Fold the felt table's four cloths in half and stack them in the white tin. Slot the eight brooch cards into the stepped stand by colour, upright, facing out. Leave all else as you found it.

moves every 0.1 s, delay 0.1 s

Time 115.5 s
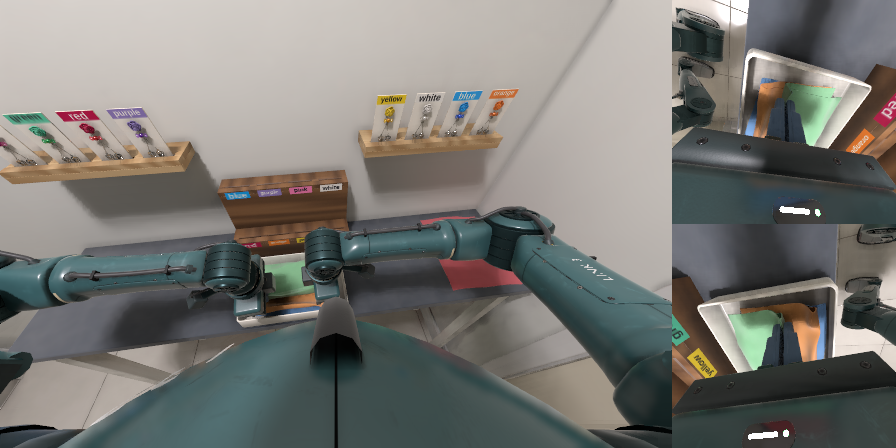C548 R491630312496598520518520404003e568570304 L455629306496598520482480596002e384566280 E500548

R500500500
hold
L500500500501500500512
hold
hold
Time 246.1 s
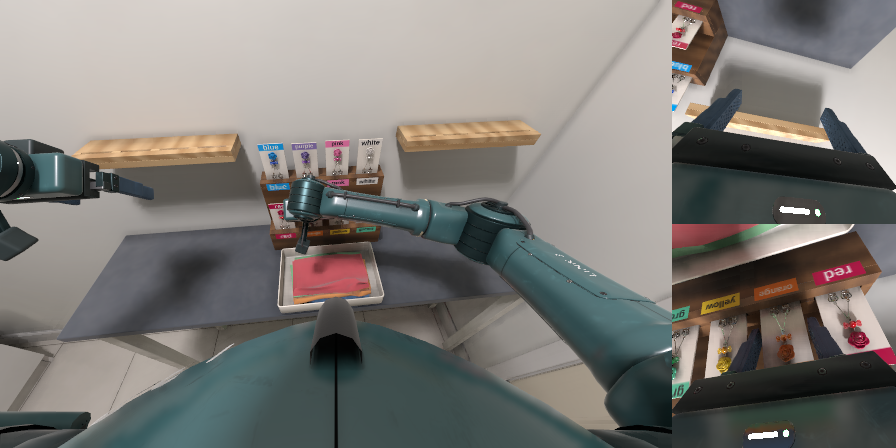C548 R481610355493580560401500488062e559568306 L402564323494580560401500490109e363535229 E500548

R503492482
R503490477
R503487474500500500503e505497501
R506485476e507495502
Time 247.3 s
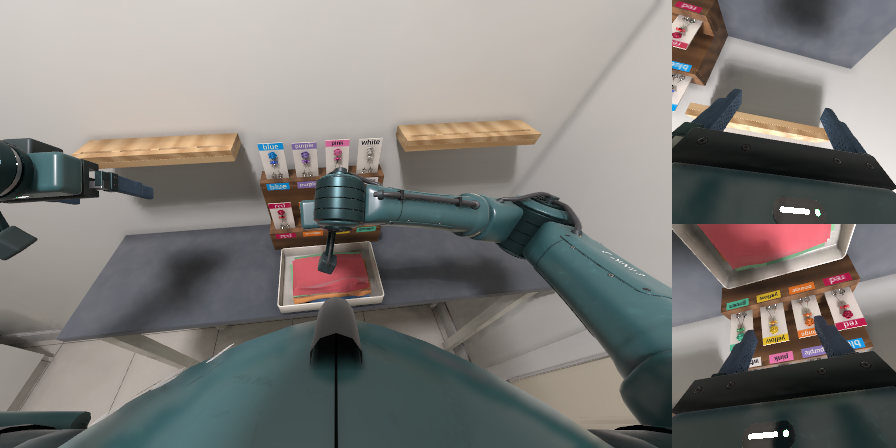C548 R496591334492580560401500488079e574564305 L402564323494580560401500490109e363535229 E500548

R527486501500501499504
R527486501
R526486500499500500505
R526486500
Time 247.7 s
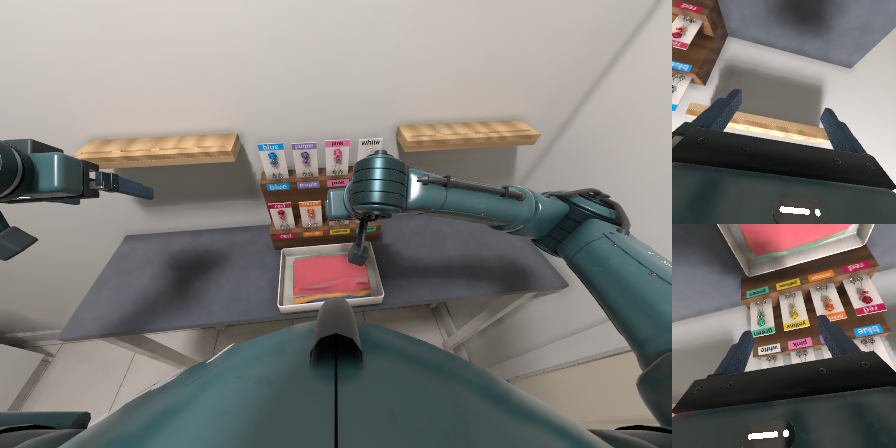C548 R508585334493580560401500488087e585560303 L402564323494580560401500490109e363535229 E500548

R527486501500500500504
R526486501
R526485500500500500505
R526486500
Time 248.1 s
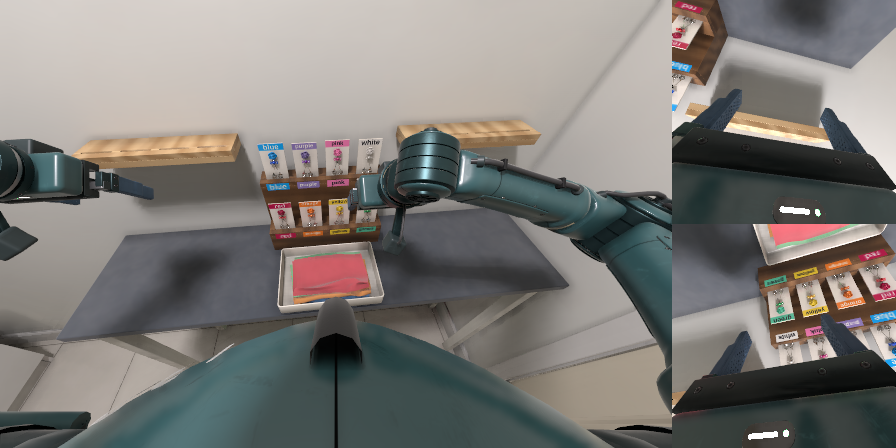C548 R520578334493580560401500488096e596557298 L402564323494580560401500490109e363535229 E500548

R527486500500500500504
R527486501
R525487501500500499503e522488484
R523488500
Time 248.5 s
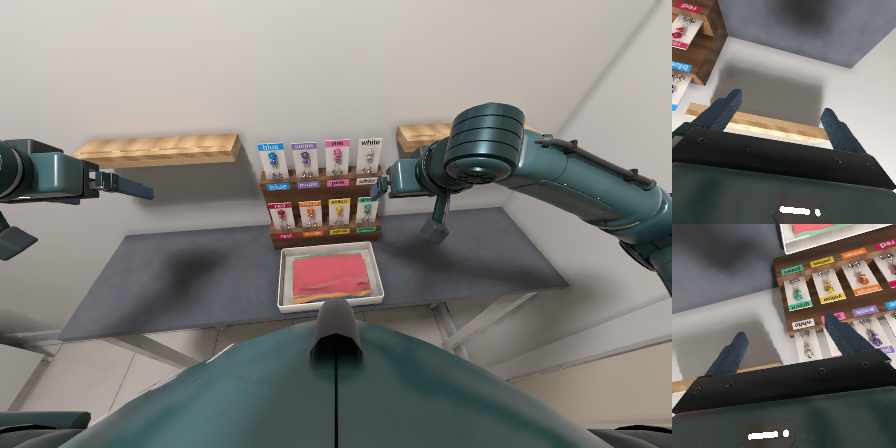C548 R532572334492580560401499488105e606553291 L402564323494580560401500490109e363535229 E500548

R520489500
R515492500
R511494500
R506497500
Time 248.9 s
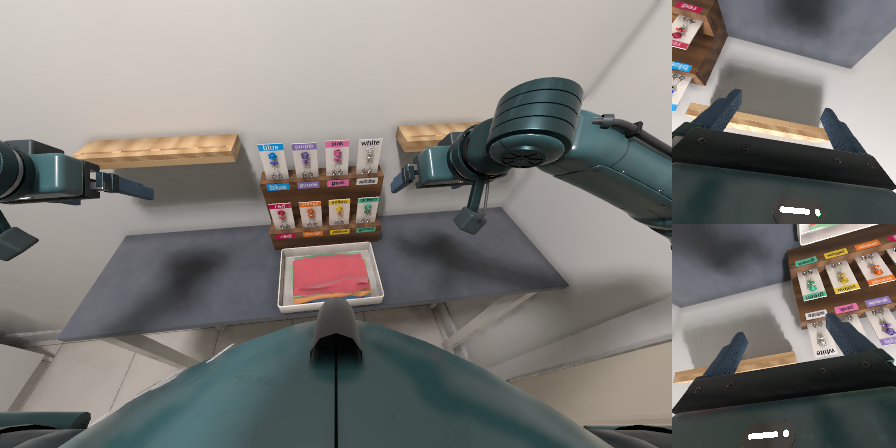C548 R540568334493580560401500488108e613550285 L402565323494580560401500490109e363535229 E500548

hold
hold
hold
hold
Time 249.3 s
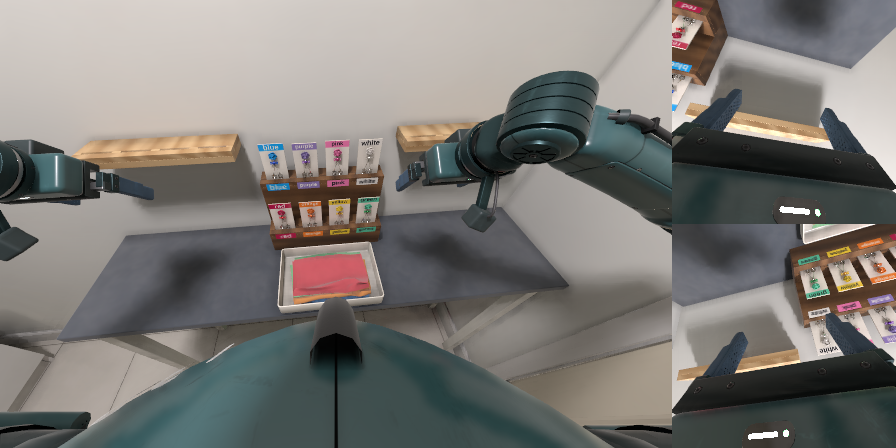C548 R542567334493580560401500488108e614549284 L402565323494580560401500490109e363535229 E500548

hold
hold
hold
hold
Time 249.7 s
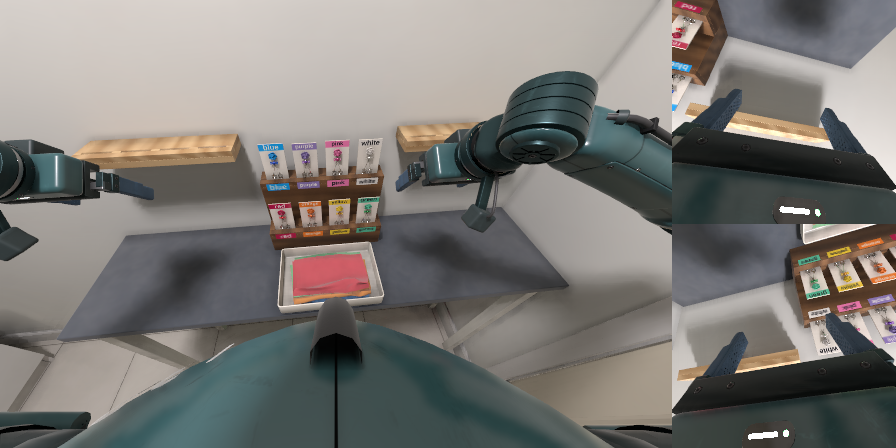C548 R542567334493580560401500488108e614549284 L402565323494580560401500490109e363535229 E500548

hold
hold
hold
hold
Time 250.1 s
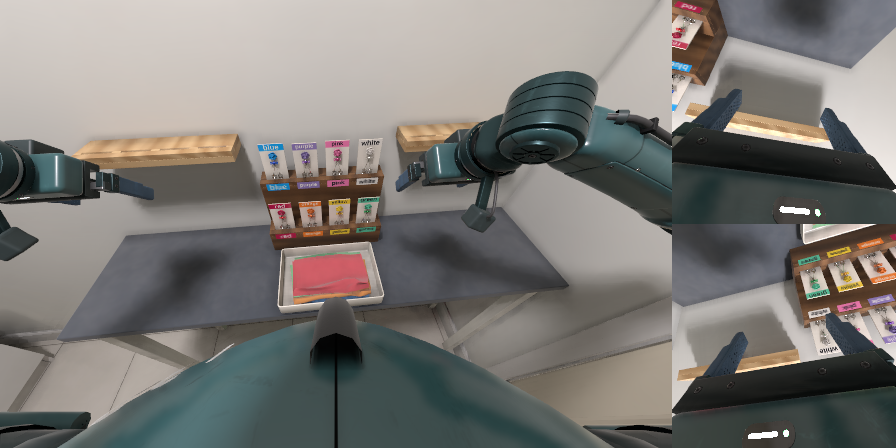C548 R542567334493580560401500488108e614549284 L402565323494580560401500490109e363535229 E500548

done
